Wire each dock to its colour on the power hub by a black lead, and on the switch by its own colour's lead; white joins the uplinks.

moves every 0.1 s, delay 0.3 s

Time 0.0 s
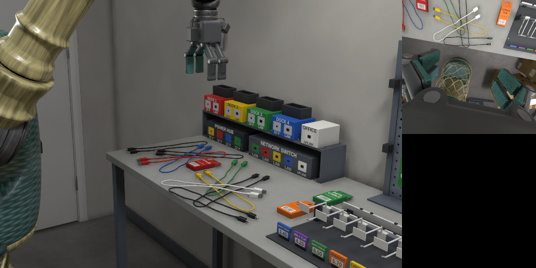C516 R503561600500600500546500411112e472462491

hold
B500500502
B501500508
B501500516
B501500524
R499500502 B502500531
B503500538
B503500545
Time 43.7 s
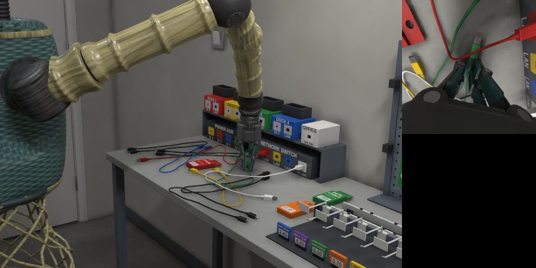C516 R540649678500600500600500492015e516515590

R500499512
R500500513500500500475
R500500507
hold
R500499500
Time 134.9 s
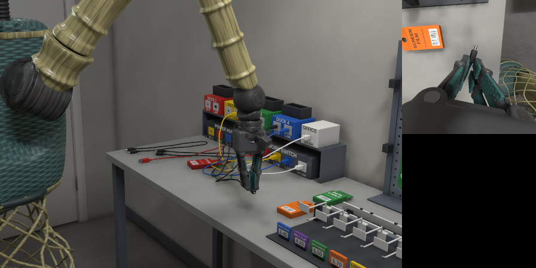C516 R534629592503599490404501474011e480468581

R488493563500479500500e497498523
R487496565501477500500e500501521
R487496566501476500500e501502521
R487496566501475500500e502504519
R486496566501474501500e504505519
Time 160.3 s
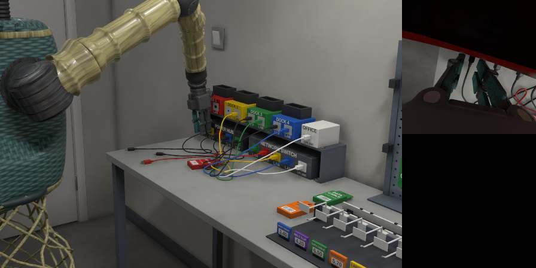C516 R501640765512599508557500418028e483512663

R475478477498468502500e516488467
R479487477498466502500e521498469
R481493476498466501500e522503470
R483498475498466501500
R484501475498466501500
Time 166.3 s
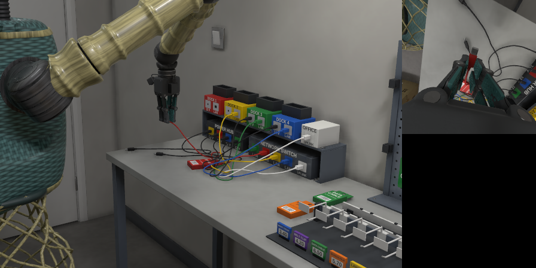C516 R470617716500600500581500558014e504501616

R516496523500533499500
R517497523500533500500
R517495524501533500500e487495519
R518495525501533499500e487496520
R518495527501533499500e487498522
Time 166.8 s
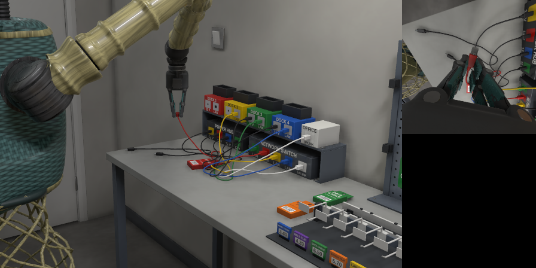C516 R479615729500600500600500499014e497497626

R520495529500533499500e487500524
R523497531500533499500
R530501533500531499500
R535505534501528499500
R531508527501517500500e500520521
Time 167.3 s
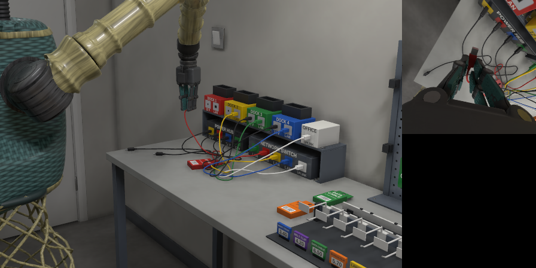C516 R489612744501600500580499441014e491496637

R523508517e505519512
R512505507e504510505
R503501502501500499500e501502501
hold
hold
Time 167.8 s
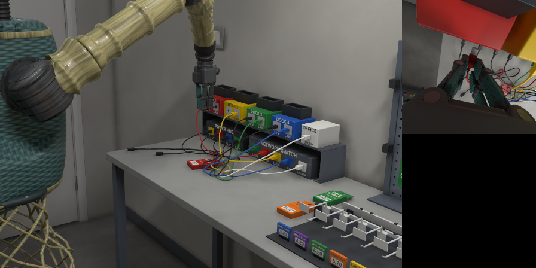C516 R504615757501600500557500418014e488504650

hold
R501500500
R502499500
R503499501
R504499502
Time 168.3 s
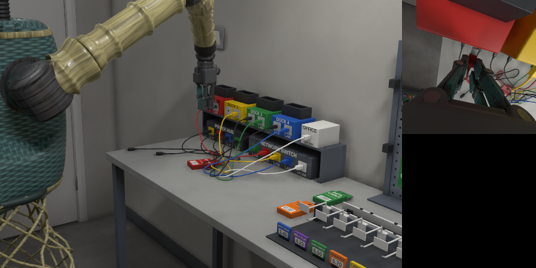C516 R504615757501600501557500418014e488504650

R505500503
R505500504
R505500504
R506500504
R506500504500500500500
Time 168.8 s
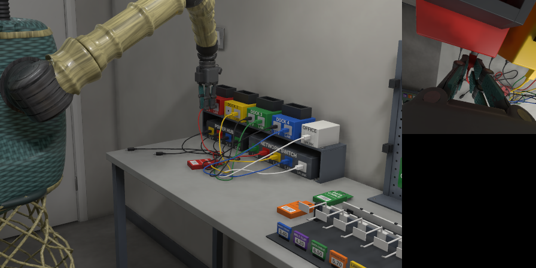C516 R506615758501600501557500418014e489505651

R507501505
R509501505
R509501506
R509501505
hold
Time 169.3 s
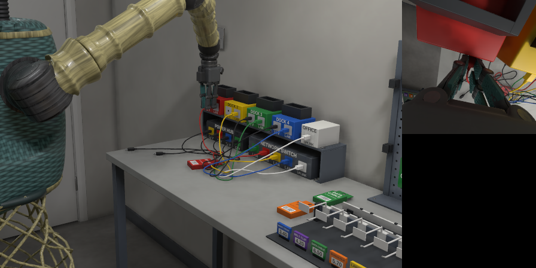C516 R507615759500600500556500417014e489507652

hold
R504501502
R501501500501500499514
hold
hold
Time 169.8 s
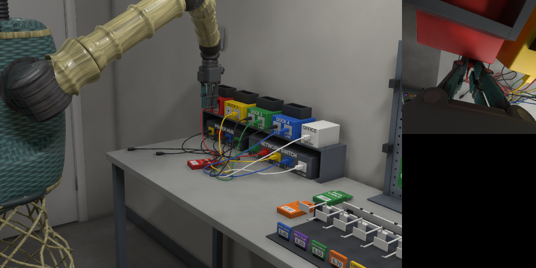C516 R508615760500600499556500417014e489508653

hold
R498497499
R497489498
R493481495500499500522e499488490
R483480489500495500500e499483485
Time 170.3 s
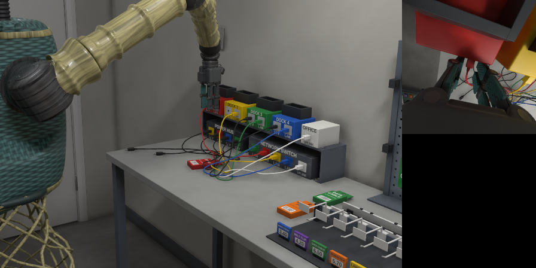C516 R508615760501600500556500417028e489507652

R475485483500490500500e499481482
R471493481500480500500e502485480
R473500480500471500500e508493480
R477505482500467501500e511500482
R480507483500466501500e513505484
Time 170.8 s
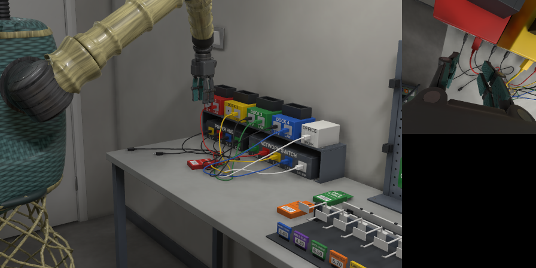C516 R500607754501600501566500424050e488500647

R482509484499466500500e514508486
R484510485499466500500
R485511486500466501500
R486512487500467501500
R487511487500467500500e513513490
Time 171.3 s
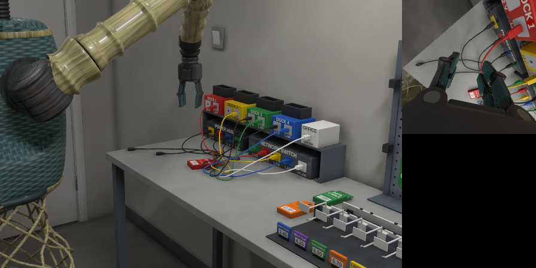C516 R489610745501600501597499477050e494500637

R488511487500466500500e514515490
R488512487500466500500e513515491
R488512487499466500500e512514492
R487512487499467500500e511513492
R488513486500467500500e511513492
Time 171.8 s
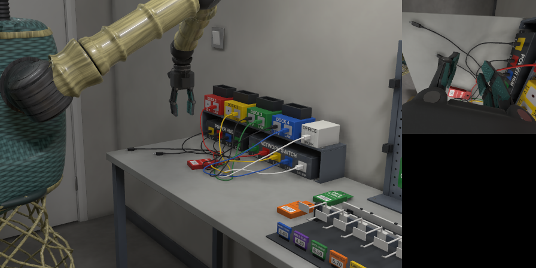C516 R482617737500600501592500540050e500505631

R488513486500467500500e510513492
R487513486500466500500e510513492
R485514485500466501500e509514493
R485514484500467500500e509513493
R484516483500469500500
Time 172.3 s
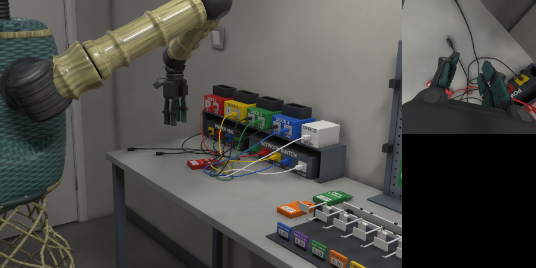C516 R475624730500600500550500587050e506513627

R485515484500472500500
R488513487500480500500
R490509490500487500500
R494505494500493500500e503506498
Re502505499
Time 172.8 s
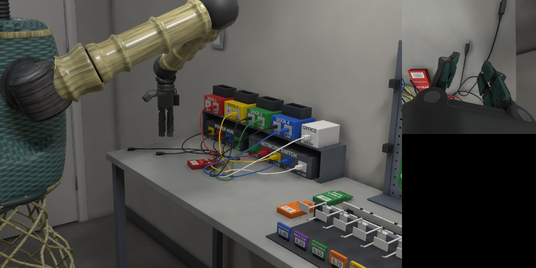C516 R468632721500600500495500600050e511519624

hold
hold
R500507500499500500476
R501517500
R501530500
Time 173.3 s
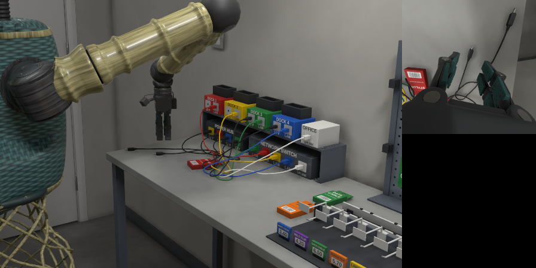C516 R466634719500600500486500599050e512521623

R501536500e504521511
R500528500
R500515500
R500505500
hold
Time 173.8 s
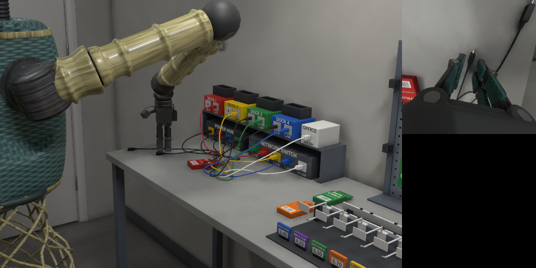C516 R466647719500600499486501599026e513527627

R500500500
R500500500500500500474
hold
hold
hold
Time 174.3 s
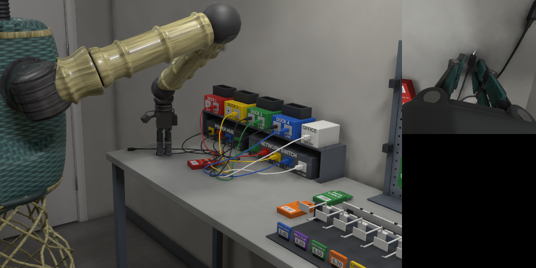C516 R466650719500600500486500599026e513529628

hold
hold
R500488500500501500500
R500474501500505500500e498486492
R499464501500516500500e496479489
R500462501500526500500e493474490
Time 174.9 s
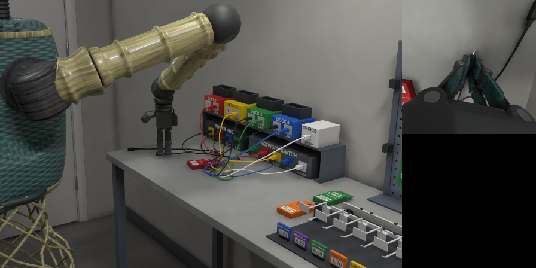C516 R466649719500600499486501599011e513529628

R502464504500531500500e491473493
R503468507499532500500e490476497
R505474511499532500500e490481502
R507478515500532500500
R508482517500532500500
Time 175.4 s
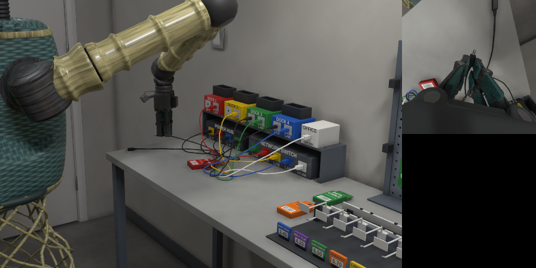C516 R467631720500600500526500597011e510517624

R509486519500532500500e489488511
R510489520500533500500e490491512
R511493520500532500500e489491514
R510494521501532500500e488491515
R510493522501532499500e487491516
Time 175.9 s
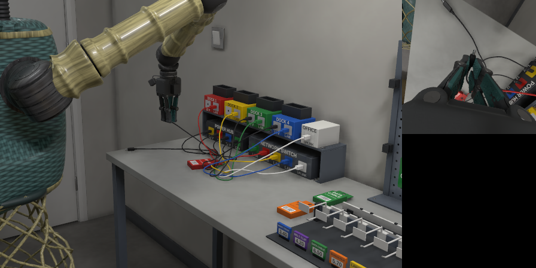C516 R471620729500600500577500564011e504508627

R510493521500532499500e486491517
R510494521500532500500e486492517
R511495521501532500500e486493517
R511494522501532499500e485494518
R511493523500532499500e485495519
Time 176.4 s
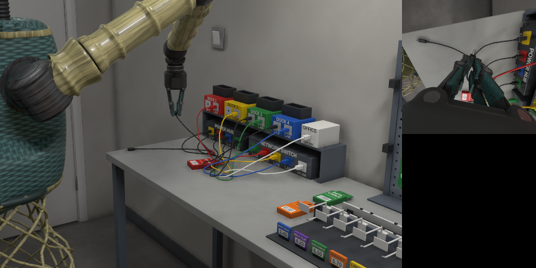C516 R476617740500600500600500509011e497503635

R512493524500532500500e484496520
R514494526500532500500e485499521
R518497527500532499500e486503522
R524501530501531499500
R529504530501527499500
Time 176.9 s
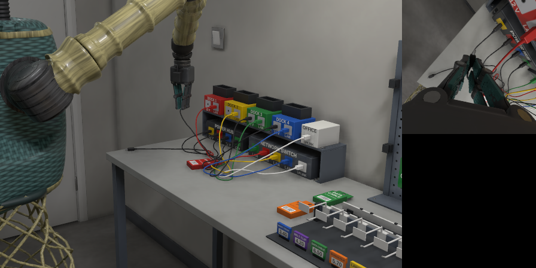C516 R483613753500600500587500450011e489501645

R527506524501516499500
R521507516
R511504508
R503501502500500500500
hold
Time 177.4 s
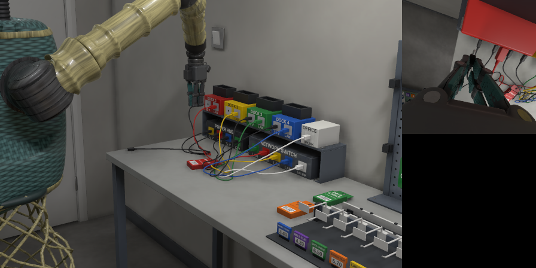C516 R496615767501600500557500418011e484506658

hold
hold
R501499500
R502499501e504504499
R503499502
R504500503
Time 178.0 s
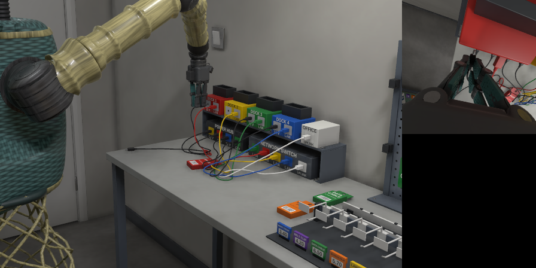C516 R497615769501600500557500418011e484509660

R504499503
R503499503
R505500503
R506500504
R507501505
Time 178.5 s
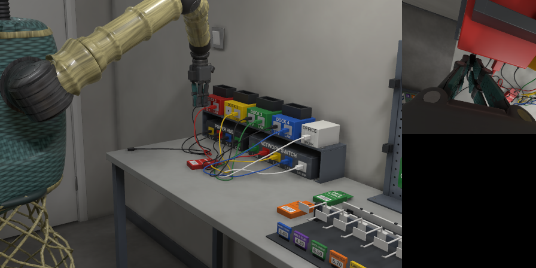C516 R499615770501600500557500418011e485511660

R507501505
R509501505
R509501506
R507501504
R507501504
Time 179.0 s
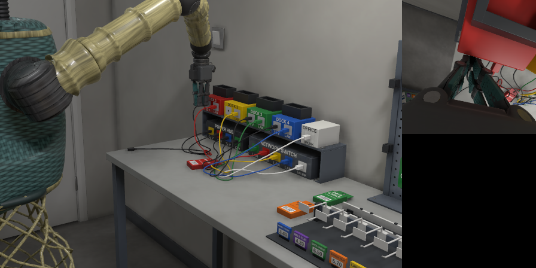C516 R500615770500600499557499418011e485512661

hold
hold
R504501502
R501501500501500499517
hold
R500501500
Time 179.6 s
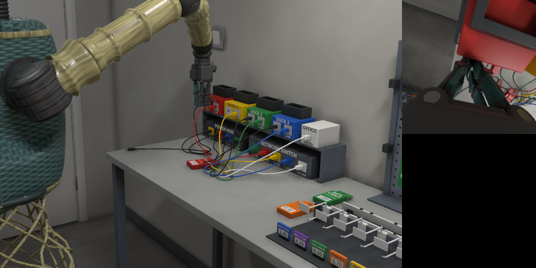C516 R500615771500600499557500418011e485513661

hold
R498498499
R497490498
R494481495501499500522
R484479489501496500500e499481486
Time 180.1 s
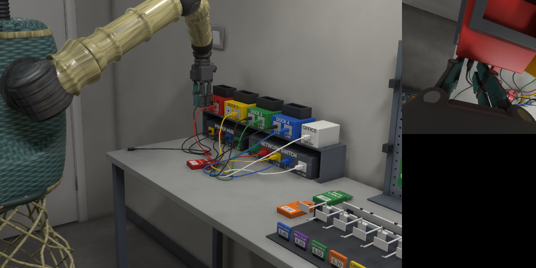C516 R501615771501600500556500417028e485512661

R474484483500492500500e500480483
R469493480499482500500e502484482
R468500480500472500500
R471505481500468501500
R474507483499467501500e511502487
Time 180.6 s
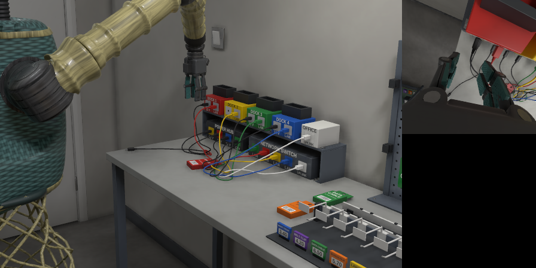C516 R492607765501600501564500423050e484504655

R476509486499467501500e512507490
R477510488500467501500e512508492
R479510488500467500500e511508493
R480510488500468500500e511509494
R480511489500468501500e511511495
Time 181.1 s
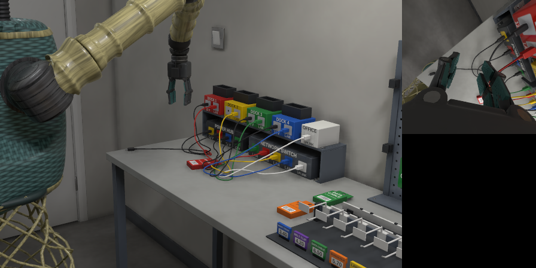C516 R478611756500600501597500474050e488502648

R481510490500467500500e510511496
R481510490500467500500e509512497
R481511489500468500500e509512497
R481511489500468500500e509512497
R481510490499467500500e508512499
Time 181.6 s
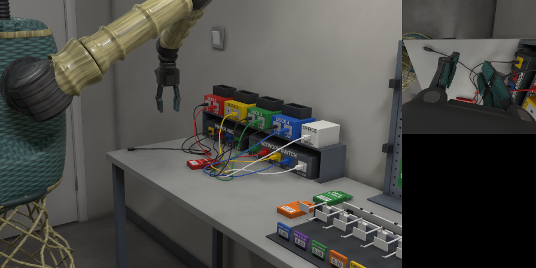C516 R467616750500600501594500535050e494507644

R480511489499467500500e507513500
R480511489500468500500e507512499
R480512488500467501500e507512499
R479512488500467501500e506512501
R478513488500467500500e505512502
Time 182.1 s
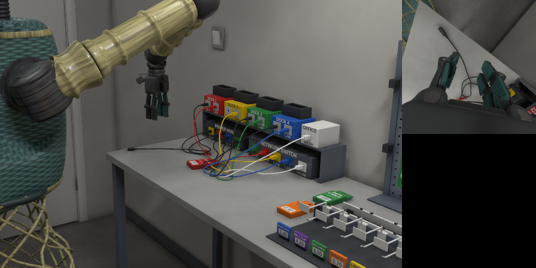C516 R457622744500600500556500583050e498513643

R475514487500468500500e504512503
R475514486500470500500e503511504
R476513486500474500500e502509504
R480511489500481500500e501507504
R485508492500487500500
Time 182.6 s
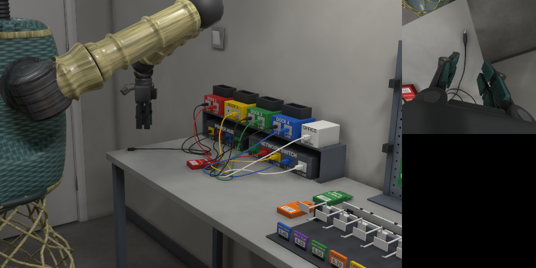C516 R445629737500600500498500600050e501519644

R493503496500494500500
hold
R500500500
hold
R500502500500500500476
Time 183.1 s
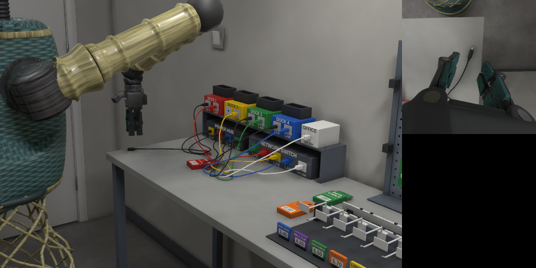C516 R437634733500600500472500596050e501522646

R500508500500501500500
R501517501500502500500
R501529501500503500500e500515510
R501536501500503500500e501521512
R501529500e501517509
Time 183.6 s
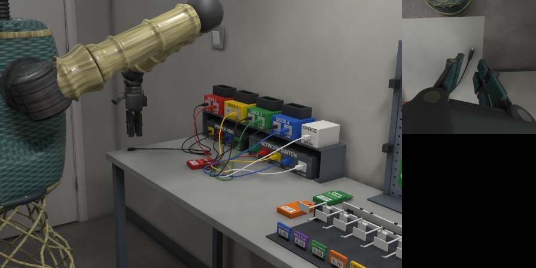C516 R437636733500600500473500596026e501523647

R500516500e500509505
R499506499e500503502
Re500500500
hold
R500500500500500500474
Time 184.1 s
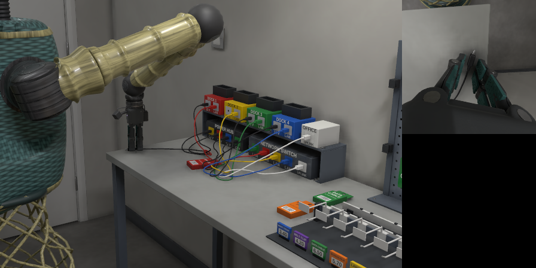C516 R438650733500600500476500597026e501531652

hold
hold
hold
hold
hold
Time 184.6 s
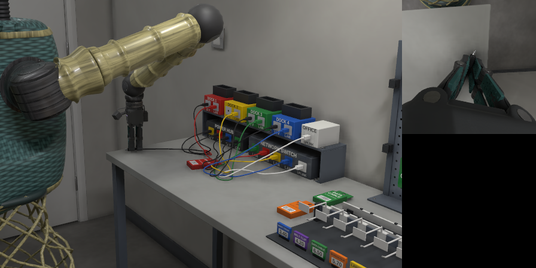C516 R438650733500600500476500597011e501531652

R500487500500502500500
R500472501500505500500e499484492
R500457500500516500500e497474488
R501451499499527500500e494467486
R506452500499532500500e494466483
R511458501500533500500e495470482
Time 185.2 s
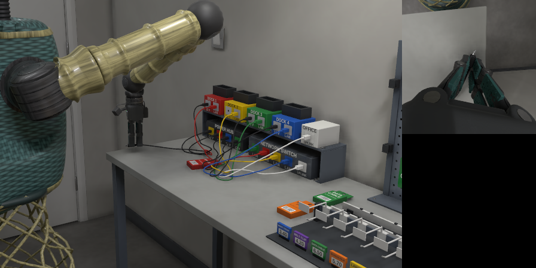C516 R438644733500600500479500598011e501527650

R519468500500534500500e497475482
R526477500500534500500e499480482
R531485500500533500500e500485483
R533491500500533500500e500488486
R533495500500533500500e500490488
